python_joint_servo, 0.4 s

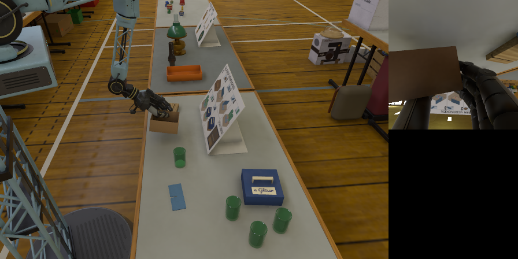R joints -26 81 10 113 49 -66 -84, 597 178 94, 70 -30 -65, 39 92 0, 0, tips 0 -10 175, 30 7 178, 0 10 178, -30 6 177. Torso joints 813. Base. Camera 208 -919 893, 35 70 -62, 89 -46 -1
arm.servo_j([-0.458, 1.421, 0.171, 1.977, 0.856, -1.154, -1.469])
arm.gripper.move(0.000)
arm.move_thumb(0.000, -0.010, 0.175)
arm.move_index(0.030, 0.007, 0.178)
arm.move_middle(0.000, 0.010, 0.178)
arm.move_ring(-0.030, 0.006, 0.177)
torso.move(0.813)
base.move(0.000, 0.000, 0.000)

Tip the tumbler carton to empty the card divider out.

arm.servo_j([-0.520, 1.526, 0.165, 1.812, 0.917, -1.202, -1.509])
arm.move_thumb(0.000, 0.012, 0.165)
arm.move_index(0.030, -0.002, 0.174)
arm.move_middle(0.000, -0.005, 0.170)
arm.move_ring(-0.030, -0.003, 0.173)
torso.move(0.817)
